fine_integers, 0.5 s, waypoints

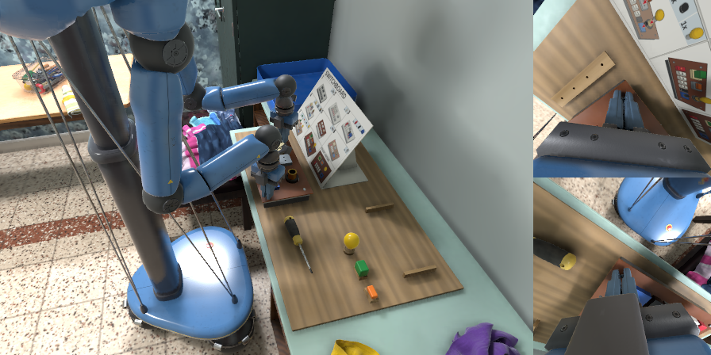R 303 -125 865, 0 0 -100, -70 72 0, 7. L 432 139 865, 0 0 -100, 66 -75 0, 7. Base. Camera 111 -872 1681, 18 70 -69, 97 -24 0
30313,-12506,86462,11774,-29113,17,709,43165,13938,86453,-29391,-11086,8,695,0,0,0

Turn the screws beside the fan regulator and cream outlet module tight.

30334,-12489,86437,11664,-29158,24,2210,43083,13932,86427,-29406,-11062,9,2195,-11,-1,1
